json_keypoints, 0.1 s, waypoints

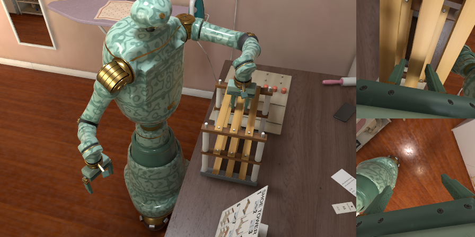R 139 -479 120, 0 0 -100, 0 -100 0, 110. L 478 56 323, 0 0 -100, -94 -35 0, 44. Base. Camera 942 -946 1305, -45 56 -70, 80 60 -3
{"right": {"points": [139.1, -479.0, 240.2, 138.9, -413.9, 120.3, 139.0, -543.9, 120.2]}, "left": {"points": [478.2, 55.3, 443.5, 448.5, 44.4, 323.4, 508.2, 67.0, 323.6]}, "base": [0.0, 0.0, 0.000]}

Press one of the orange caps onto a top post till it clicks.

{"right": {"points": [138.6, -478.9, 240.4, 138.5, -413.8, 120.4, 138.6, -543.8, 120.4]}, "left": {"points": [473.9, 62.7, 464.2, 444.7, 50.8, 344.1, 504.4, 73.4, 344.3]}, "base": [-0.2, 0.4, 0.000]}
